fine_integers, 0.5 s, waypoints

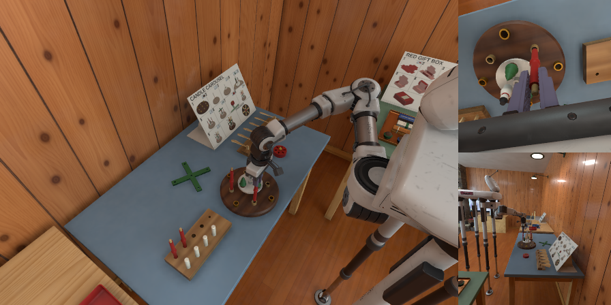R 582 -27 185, 0 0 -100, 0 100 0, 13. Base. Camera 311 548 990, 40 -57 -72, -82 -58 0
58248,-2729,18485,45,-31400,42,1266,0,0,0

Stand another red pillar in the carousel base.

58225,-2764,17036,43,-31400,42,0,-9,-2,0
